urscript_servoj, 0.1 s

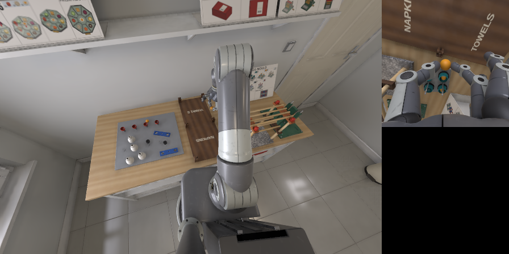R joints -2 43 -12 92 -3 54 -51, 656 -68 186, 0 0 -100, 92 38 0, 22, tips 0 -23 176, 30 94 176, 0 22 178, -30 98 176. Torso joints 907. Base. Head -5 57. Camera 10 151 923, 54 -4 -84, -8 -100 0
servoj([-0.0308, 0.7575, -0.2016, 1.6006, -0.0524, 0.9372, -0.8930])
rq_move(218)
set_thumb([0.000, -0.023, 0.176])
set_index([0.030, 0.094, 0.176])
set_middle([0.000, 0.022, 0.178])
set_ring([-0.030, 0.098, 0.176])
set_torso([0.907])
set_base([0.000, 0.000, 0.0000])
set_head([-0.0810, 0.9973])

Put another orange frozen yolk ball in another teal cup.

servoj([0.0228, 0.7994, -0.2419, 1.5321, -0.0365, 0.9785, -0.8389])
rq_move(243)
set_thumb([0.000, -0.018, 0.174])
set_middle([0.000, 0.015, 0.175])
set_base([0.000, 0.000, -0.0002])
set_head([-0.0799, 0.9966])
